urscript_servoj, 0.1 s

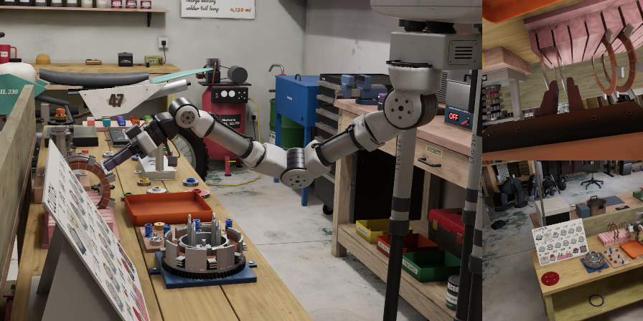R joints 63 53 -51 91 34 -66 12, 904 -310 131, 81 -16 -56, 20 98 0, 16. Torso joints 673. Base. Camera 1329 1306 511, -43 -88 -22, -90 43 2
servoj([1.1032, 0.9250, -0.8907, 1.5834, 0.6020, -1.1497, 0.2151])
rq_move(218)
set_torso([0.673])
set_base([0.000, 0.000, 0.0000])

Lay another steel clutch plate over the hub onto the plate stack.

servoj([1.0862, 0.9265, -0.8895, 1.5488, 0.5932, -1.1180, 0.2075])
